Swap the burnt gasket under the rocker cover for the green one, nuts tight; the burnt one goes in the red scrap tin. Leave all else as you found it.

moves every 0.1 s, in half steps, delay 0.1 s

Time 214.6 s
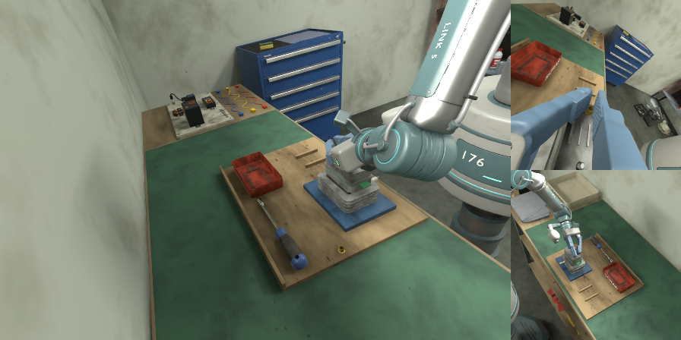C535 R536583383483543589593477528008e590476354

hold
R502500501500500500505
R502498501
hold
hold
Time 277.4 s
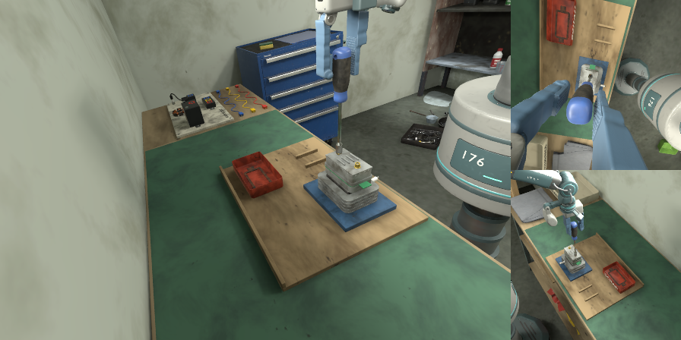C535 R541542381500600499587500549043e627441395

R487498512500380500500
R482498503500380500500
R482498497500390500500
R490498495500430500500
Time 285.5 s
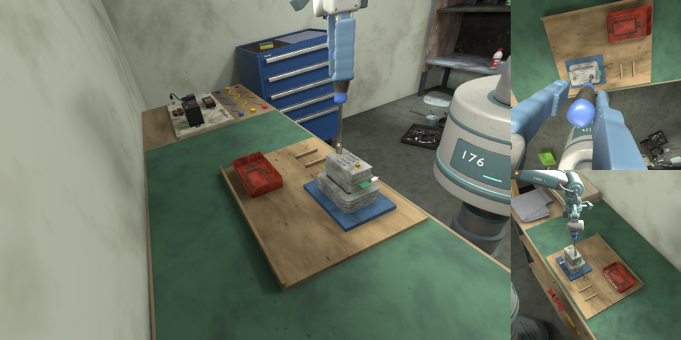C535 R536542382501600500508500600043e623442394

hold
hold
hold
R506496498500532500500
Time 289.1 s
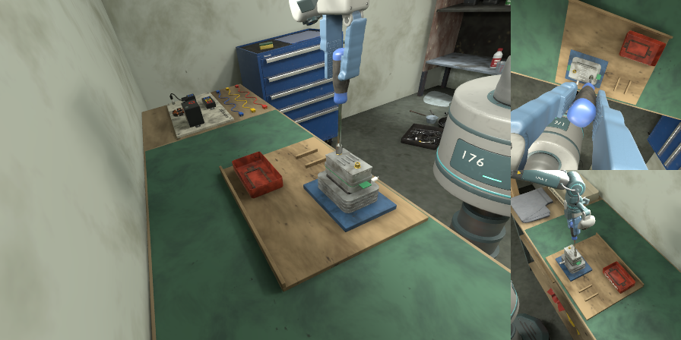C535 R534543381500600500462500592032e621443394

hold
hold
R498498499500470500500
R491496497500426500500
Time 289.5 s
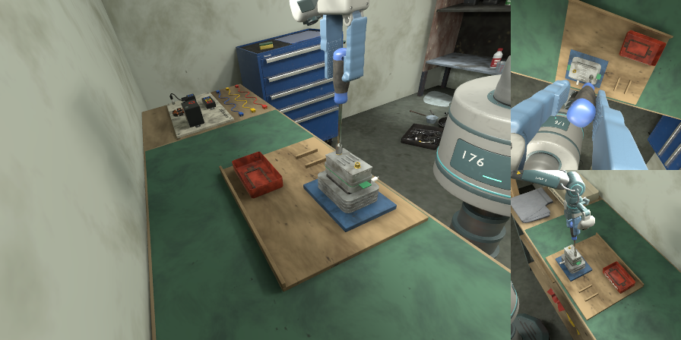C535 R534543381500600500462500592043e621443394

R488496493499398498500
R490498486499390498500
R497498482498388501500
R501498481498388501500
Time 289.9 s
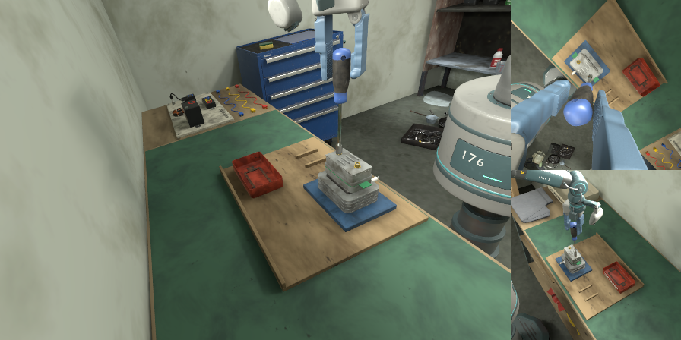C535 R531543379501600500408501540043e618444393

R506496479500388500500
R508498479500388500500
R513498481498388501500
R516498485498388501500
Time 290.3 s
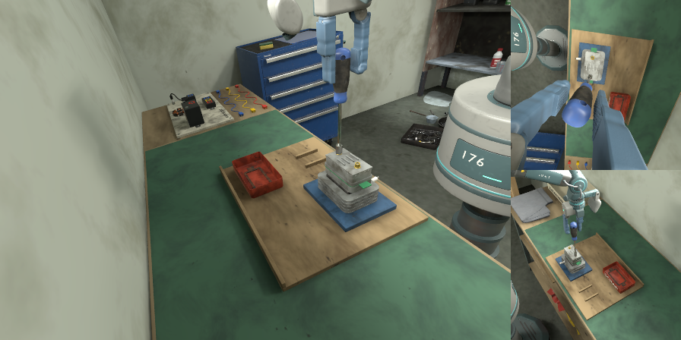C535 R532543375500600501409500458043e619444392

R517496489498390501500
R521496492500390500500
R522498496500388500500
R523498499500388500500
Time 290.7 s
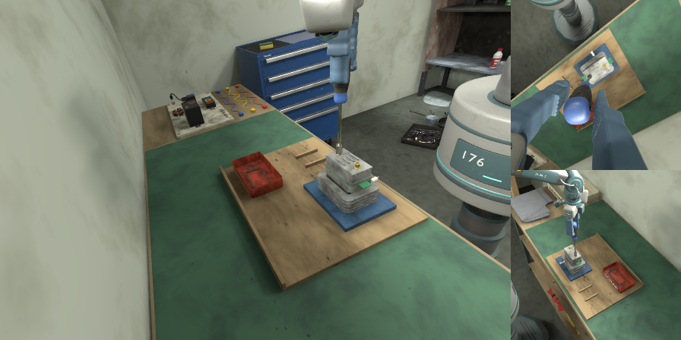C535 R536543372499600500470500405043e623442392

R522498504499388498500
R521496508499388498500
R518498511499390498500
R517498514500390500500
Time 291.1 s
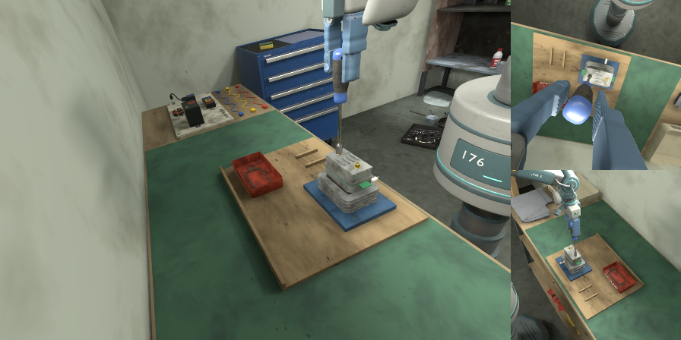C535 R540543374500600500550500414043e626441393

R511498517500388500500
R510496520500388500500
R506496519500388500500
R501498518500388500500
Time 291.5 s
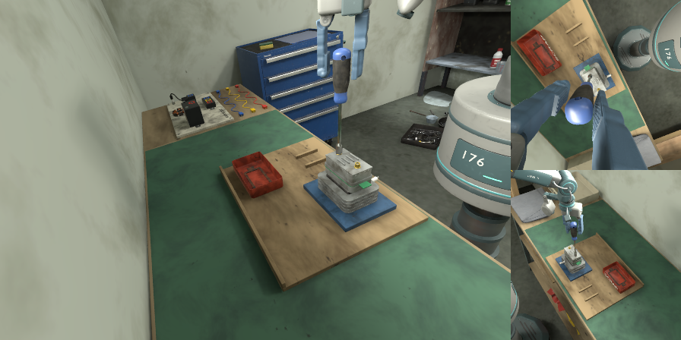C535 R542543377500600500595500469043e627441394

R494498516500388500500
R487498512500390500500
R488498508502418499500
R495498504502462499500
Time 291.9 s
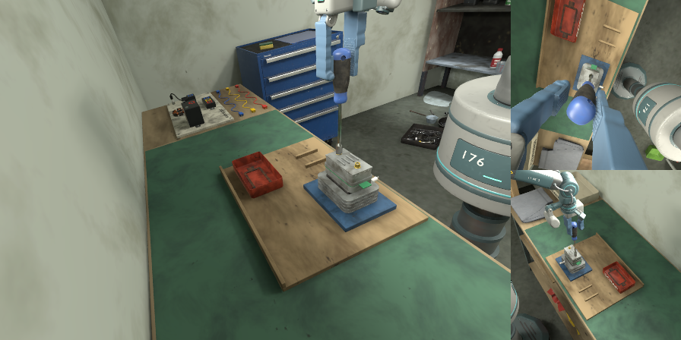C535 R540543380500600499587500549043e626441395

hold
hold
hold
R504498499500500500474
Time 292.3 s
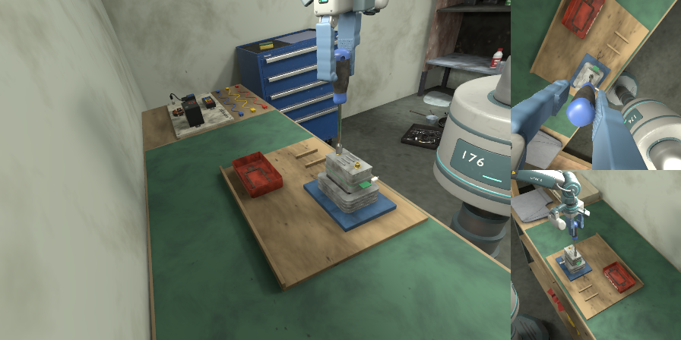C535 R539543381501600500577500563043e625441394

hold
hold
hold
R502498499501506502500
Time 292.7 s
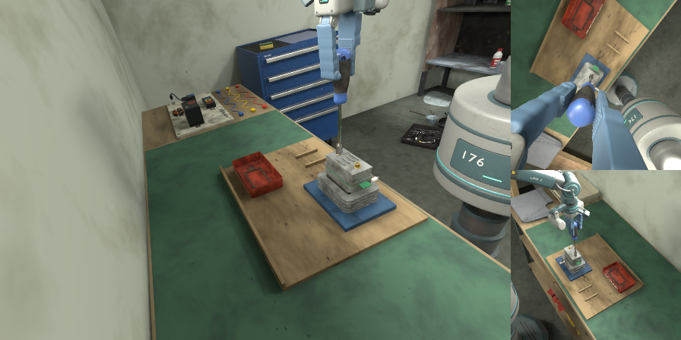C535 R539543381501600500577499563033e625441394

R505498496501542502500
R508498491501584502500
R509498487501606502500
R508498485501612502500
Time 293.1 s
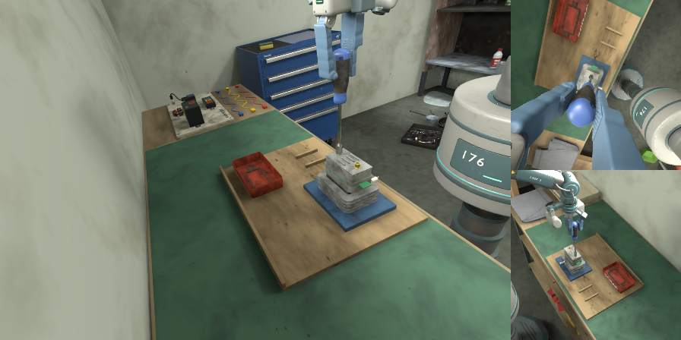C535 R540543380500600500593499536032e626441394

R504498484499612502500
R500498485498612501500
R496498487498612501500
R496498487499612502500
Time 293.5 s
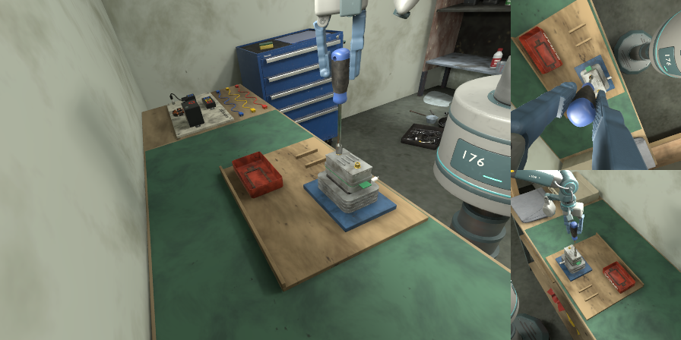C535 R540543376501600500584500446032e625441393

R494498487499610502500
R491498490501610502500
R488498493501612502500
R489498497499612502500
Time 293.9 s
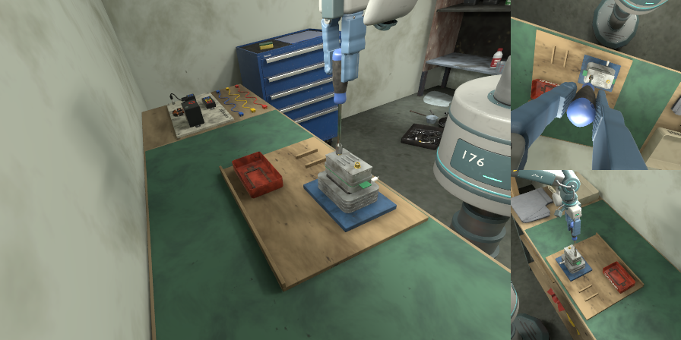C535 R538543374501600501517500402032e623442392

R488496502499612502500
R489498503501612502500
R489498505502612501500
R492498507502610501500
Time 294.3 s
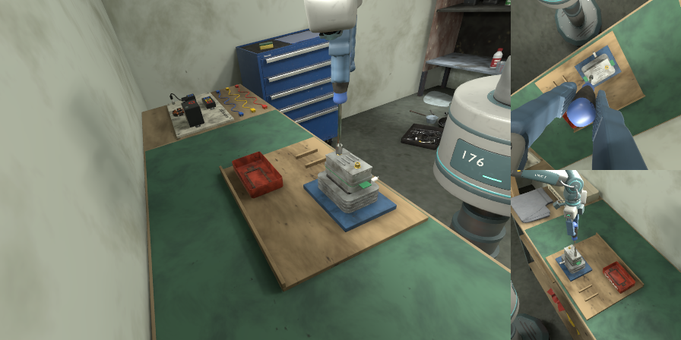C535 R535543374501600500447500415032e621443392

R493496511502610501500
R496496514502612501500
R498496515502612501500
R502496514502612501500
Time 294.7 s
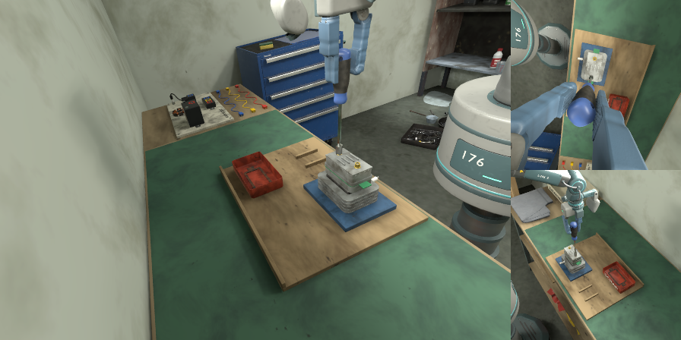C535 R533543376500600500400500493032e620443393

R506496515502612499500
R508496514502612499500
R510498512502610499500
R511498509501606498500
